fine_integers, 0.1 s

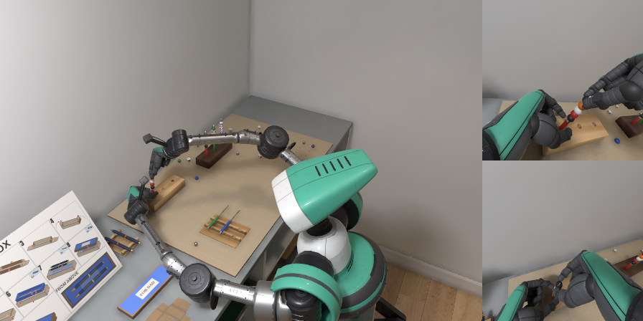R 743 -112 161, 30 32 -90, 64 -77 -6, 7, tips 16 29 125, 16 58 126, 7 44 68, -10 42 60, -21 40 54. L 749 -98 79, -15 -85 -50, -98 18 0, 11, tips 15 -28 125, 15 -65 125, 6 -43 74, -10 -41 66, -22 -39 60. Base. Camera 10 905 1092, 29 -76 -58, -93 -36 1
74259,-11188,16149,-27081,-9593,-5949,674,1554,2940,12504,1629,5828,12632,659,4400,6764,-968,4158,6027,-2136,4013,5421,74894,-9804,7914,14176,-16900,8161,1114,1492,-2814,12461,1518,-6549,12521,601,-4307,7416,-1003,-4054,6602,-2152,-3907,5972,0,0,0

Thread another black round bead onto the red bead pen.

73294,-11960,16602,-27082,-9592,-5951,1382,1553,2487,12453,1531,6482,12579,659,4400,6914,-972,4162,6135,-2136,4013,5571,74908,-9824,7928,14175,-16902,8161,1156,1502,-2808,12462,1487,-6575,12507,572,-4345,7359,-1005,-4054,6604,-2089,-3948,5902,-15,13,0
